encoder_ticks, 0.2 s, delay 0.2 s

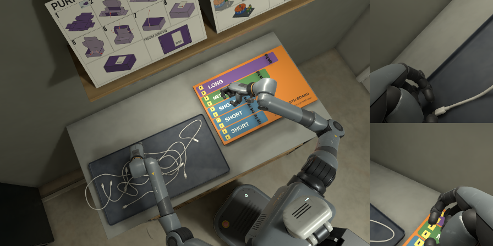R joints -4 55 10 125 63 -67 44, 533 -329 188, 9 49 -87, 98 -18 0, 10, tips 17 28 108, 26 64 109, 6 44 75, -13 40 67. L joints 51 27 -45 61 52 -50 -1, 739 118 23, 3 4 -100, -83 56 0, 9, tips 17 -29 107, 26 -64 109, 6 -44 75, -13 -40 67. Torso joints 666. Base. Camera 327 151 1508, 22 -19 -96, -78 -62 -5
2002,2677,2166,3466,2759,1289,2551,10,17,28,108,26,64,109,6,44,75,-13,40,67,2630,2354,1534,2745,2636,1477,2033,9,17,-29,107,26,-64,109,6,-44,75,-13,-40,67,666,0,0,2048

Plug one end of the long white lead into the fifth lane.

2002,2677,2166,3466,2759,1289,2551,10,17,27,108,25,64,109,6,44,76,-13,40,66,2622,2339,1521,2723,2612,1505,2036,9,17,-28,107,25,-64,108,6,-44,75,-13,-40,68,666,0,0,2048
